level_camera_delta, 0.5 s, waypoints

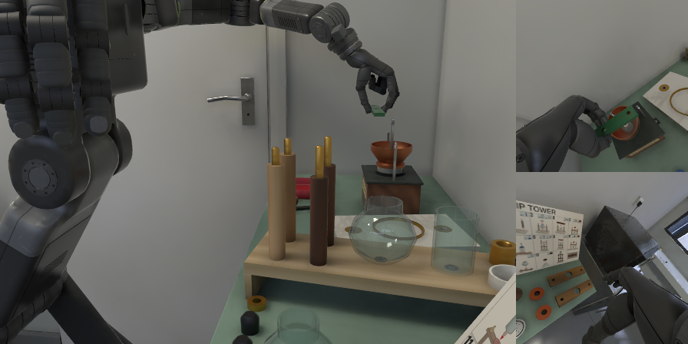R -111 28 279, 0 100 0, 36 0 -93, 96, tips 15 -12 123, 21 106 124, 4 106 125, -13 107 122, -28 104 102. L 271 133 1029, 3 100 -1, -99 3 16, 18, tips 15 -31 124, 23 -64 125, 6 -64 125, -11 -42 56, -22 -42 51. Base. Camera 377, -1 26 96, 100 3 0

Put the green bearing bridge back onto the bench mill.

R500501499500500500500 L534505473500499499485t501485495i499507498m500507497r500500500l501501501 B500500500
